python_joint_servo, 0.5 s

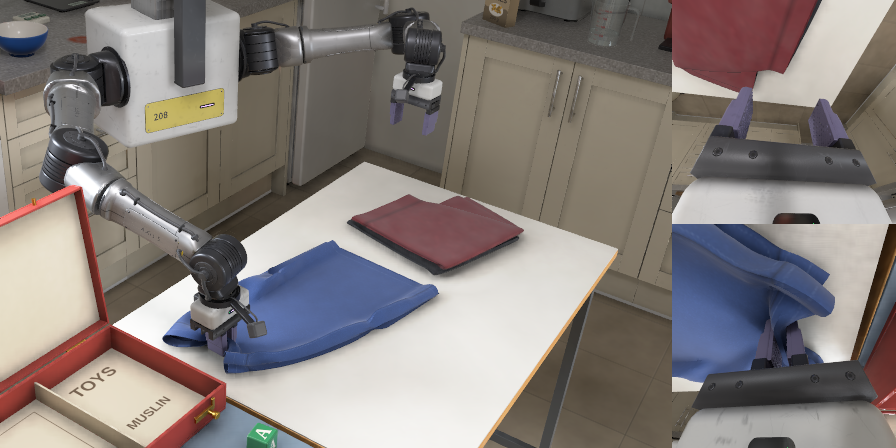R joints 91 32 -109 57 105 -74 9, 675 -297 18, -1 6 -100, 23 -97 -6, 10. L joints 106 60 -90 106 102 -101 -28, 485 330 229, 0 0 -100, -97 -26 0, 71. Torso joints 293. Base. Camera 1677 -999 969, -63 60 -50, 65 76 8
right.servo_j([1.595, 0.555, -1.909, 1.000, 1.835, -1.295, 0.162])
right.gripper.move(0.010)
left.servo_j([1.854, 1.046, -1.566, 1.850, 1.779, -1.771, -0.487])
left.gripper.move(0.071)
torso.move(0.293)
base.move(0.000, 0.000, 0.000)

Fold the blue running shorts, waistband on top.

right.servo_j([1.615, 0.564, -1.885, 0.997, 1.854, -1.338, 0.150])
right.gripper.move(0.006)
left.servo_j([1.855, 1.045, -1.565, 1.848, 1.779, -1.772, -0.488])
